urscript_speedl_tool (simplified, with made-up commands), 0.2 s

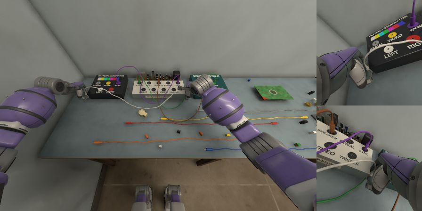R 172 499 420, -4 100 1, 18 0 98, 1, tips 16 35 106, 18 57 108, 6 45 62, -11 44 56. L -437 499 420, 4 100 1, 22 0 -98, 1, tips 16 -35 106, 18 -57 108, 6 -45 63, -10 -43 55. Base. Head 0 55. Camera 1325, 0 82 57, 100 0 0

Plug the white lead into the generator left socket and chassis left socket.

right: speedl(in_tool([0.005, -0.002, 0.003, 0.00, -0.05, 0.00]), a=5)
right: rq_move(255)
right: set_thumb([0.001, 0.006, -0.001])
right: set_index([0.001, -0.007, -0.003])
right: set_middle([0.000, 0.000, 0.000])
right: set_ring([0.000, 0.000, 0.000])
left: speedl(in_tool([0.006, 0.001, 0.004, 0.01, -0.06, 0.00]), a=5)
left: rq_move(255)
left: set_thumb([0.004, -0.002, -0.006])
left: set_index([0.001, 0.006, -0.007])
left: set_middle([0.000, 0.000, 0.000])
left: set_ring([0.000, 0.000, 0.000])
set_base([0.000, 0.000, 0.00])
set_head([0.00, 0.00])
